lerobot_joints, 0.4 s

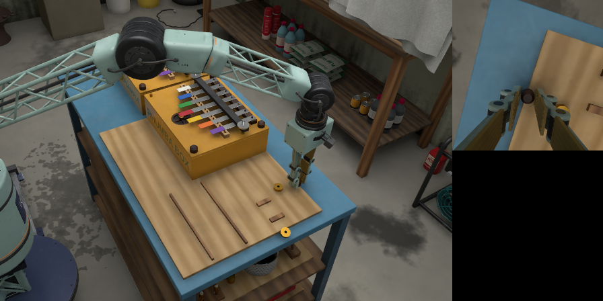R joints 29 60 51 0 69 52, 942 -502 39, 0 0 -100, -99 -17 0, 27. Torso joints 17. Base. Camera 206 -1215 1072, 39 62 -68, 86 -51 3
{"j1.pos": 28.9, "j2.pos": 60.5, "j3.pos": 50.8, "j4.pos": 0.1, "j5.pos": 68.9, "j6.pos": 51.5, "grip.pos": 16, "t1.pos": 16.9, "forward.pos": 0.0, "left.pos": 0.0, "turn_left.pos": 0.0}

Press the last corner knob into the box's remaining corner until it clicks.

{"j1.pos": 28.9, "j2.pos": 60.5, "j3.pos": 50.9, "j4.pos": 0.1, "j5.pos": 68.8, "j6.pos": 51.5, "grip.pos": 9, "t1.pos": 16.9, "forward.pos": 0.0, "left.pos": 0.2, "turn_left.pos": 0.0}
